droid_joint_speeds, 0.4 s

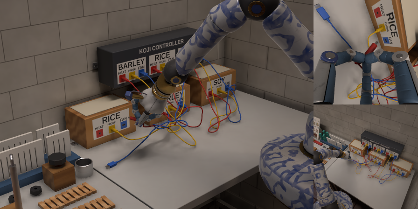R joints -55 37 -28 109 -17 3 106, 584 264 925, 61 9 -79, 51 -80 31, 1, tips 0 -9 133, 6 2 130, -6 6 134. Torso joints 536. Base. Camera -500 1107 1548, 70 -60 -38, -65 -76 -1

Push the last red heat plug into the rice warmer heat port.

[-0.14, 0.69, -0.12, -1.04, 0.16, 0.78, 0.73, 1.00, 0.000, 0.008, -0.007, -0.010, -0.005, -0.009, 0.011, -0.007, -0.010, -0.001, 0.000, 0.000, 0.000]
